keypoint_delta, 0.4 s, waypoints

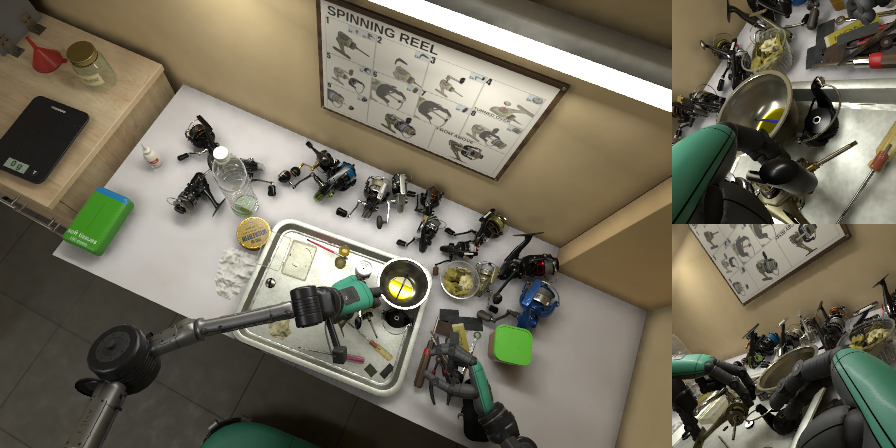R 206 958 57, -91 25 32, 28 -19 94, 30, tips 15 25 125, 24 69 125, 7 69 125, -10 40 66, -22 39 60. L 46 984 175, -2 100 -2, -90 -2 -44, 84, tips 15 4 125, 24 -92 126, 6 -99 126, -10 -43 56, -22 -42 51. Base. Camera 1039, 0 93 36, 100 0 0

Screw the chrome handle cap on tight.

R500500500498500495501499504t500500500i500500500m500500500r500500500l500500500 L497502498519502504487498501t501466501i499519500m500518500r500501500l500500500
